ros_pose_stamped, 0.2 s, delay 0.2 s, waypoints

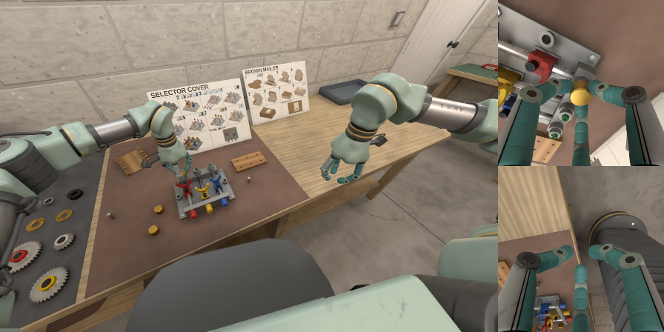R 371 -345 991, 0 0 -100, -88 47 0, 24, tips 0 -20 147, 17 10 147, -17 10 147. L 574 146 895, 0 0 -100, 36 93 0, 23, tips 0 19 146, 17 -10 146, -17 -9 146. Base. Head -12 46. Camera 105 -19 1378, 67 -15 -72, -21 -98 0
right_pose: {position: {x: 0.3708, y: -0.3445, z: 0.9907}, orientation: {x: -0.515, y: 0.857, z: 0.000, w: 0.001}}
right_gripper: {position: 0.0239}
right_thumb: {thumb_x: 0.0000, thumb_y: -0.0201, thumb_z: 0.1469}
right_index: {index_x: 0.0173, index_y: 0.0103, index_z: 0.1470}
right_middle: {middle_x: -0.0171, middle_y: 0.0097, middle_z: 0.1470}
left_pose: {position: {x: 0.5744, y: 0.1465, z: 0.8946}, orientation: {x: -0.185, y: -0.983, z: 0.000, w: 0.001}}
left_gripper: {position: 0.0227}
left_thumb: {thumb_x: 0.0000, thumb_y: 0.0187, thumb_z: 0.1457}
left_index: {index_x: 0.0170, index_y: -0.0102, index_z: 0.1463}
left_middle: {middle_x: -0.0175, middle_y: -0.0089, middle_z: 0.1460}
base: {forward: 0.0000, left: 0.0000, turn_left: 0.000}
head: {pan: -0.215, tilt: 0.806}

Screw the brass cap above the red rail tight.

right_pose: {position: {x: 0.3705, y: -0.3437, z: 0.9911}, orientation: {x: -0.517, y: 0.856, z: -0.001, w: 0.000}}
right_gripper: {position: 0.0242}
right_thumb: {thumb_x: 0.0000, thumb_y: -0.0204, thumb_z: 0.1469}
right_index: {index_x: 0.0174, index_y: 0.0104, index_z: 0.1470}
right_middle: {middle_x: -0.0172, middle_y: 0.0097, middle_z: 0.1470}
left_pose: {position: {x: 0.5743, y: 0.1467, z: 0.8962}, orientation: {x: -0.650, y: -0.760, z: 0.003, w: 0.002}}
left_gripper: {position: 0.0076}
left_thumb: {thumb_x: 0.0000, thumb_y: 0.0026, thumb_z: 0.1376}
left_index: {index_x: -0.0050, index_y: 0.0028, index_z: 0.1323}
left_middle: {middle_x: 0.0065, middle_y: 0.0017, middle_z: 0.1320}
base: {forward: 0.0001, left: 0.0000, turn_left: 0.000}
